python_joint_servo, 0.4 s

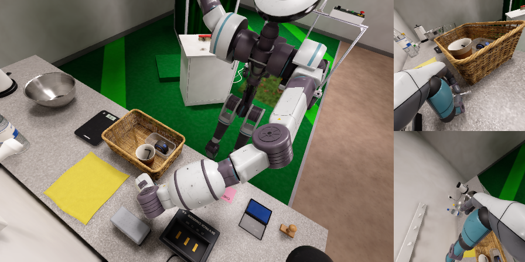R joints 48 129 21 141 -83 88 0, 367 -363 707, 95 4 -30, -8 -92 -38, 119, tips 21 -14 152, 30 130 154, 6 130 155. L joints 100 5 -121 52 -28 61 104, 732 -126 29, -19 5 -98, 21 98 1, 0, tips 24 -43 133, 27 -67 135, 9 -55 82. Torso joints 549. Camera 959 160 916, -57 -27 -78, -54 84 10
right.servo_j([0.841, 2.247, 0.372, 2.457, -1.449, 1.544, 0.002])
right.gripper.move(0.119)
right.move_thumb(0.021, -0.014, 0.152)
right.move_index(0.030, 0.130, 0.154)
right.move_middle(0.006, 0.130, 0.155)
left.servo_j([1.742, 0.086, -2.115, 0.901, -0.484, 1.064, 1.820])
left.gripper.move(0.000)
left.move_thumb(0.024, -0.043, 0.133)
left.move_index(0.027, -0.067, 0.135)
left.move_middle(0.009, -0.055, 0.082)
torso.move(0.549)

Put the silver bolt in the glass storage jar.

right.servo_j([0.840, 2.247, 0.371, 2.457, -1.449, 1.544, 0.002])
left.servo_j([1.768, 0.096, -2.110, 0.925, -0.482, 1.073, 1.839])
left.gripper.move(0.001)
left.move_thumb(0.024, -0.045, 0.132)
left.move_index(0.027, -0.064, 0.134)
left.move_middle(0.009, -0.054, 0.085)
